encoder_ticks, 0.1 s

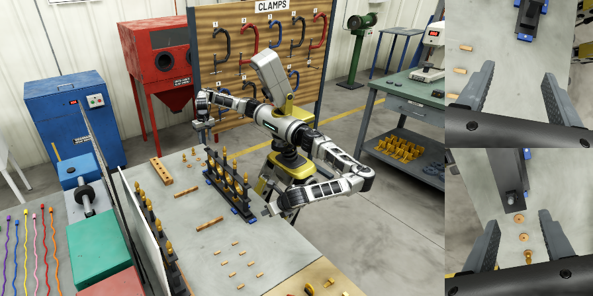R joints 104 59 -83 118 -75 102 -28, 369 -230 248, 0 1 -100, 100 -2 0, 45. L joints 91 82 -87 94 -52 87 -79, 394 347 206, -1 -62 -79, -100 2 0, 55. Torso joints 392. Base. Camera 955 956 1019, -43 -73 -53, -85 53 -4
3229,2717,1098,3386,1198,3211,1729,45,3087,2981,1061,3115,1454,3038,1152,55,392,0,0,2048

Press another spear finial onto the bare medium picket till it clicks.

3189,2800,1088,3383,1149,3200,1634,45,3087,2981,1060,3115,1453,3038,1152,55,392,0,0,2048
